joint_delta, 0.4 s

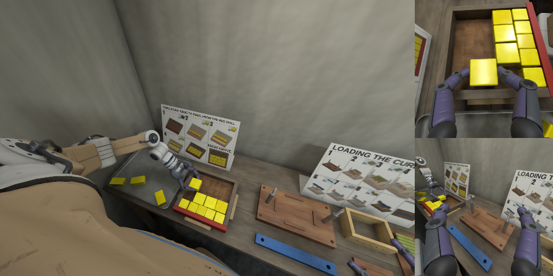R joints -17 31 23 102 -63 21 111, 359 -275 259, 63 77 -14, 77 -63 -1, 126, tips 0 -74 146, 0 74 147. L joints 26 45 -42 60 -62 13 90, 354 294 54, 14 -67 -73, -98 -21 0, 45, tips 0 30 146, 0 -31 146. Torso joints 678. Base. Head 33 45. Camera 82 44 730, 59 39 -71, 55 -84 0

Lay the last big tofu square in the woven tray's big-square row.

R500500500499500501500500 L514483477439506522465485t500490498i500514497
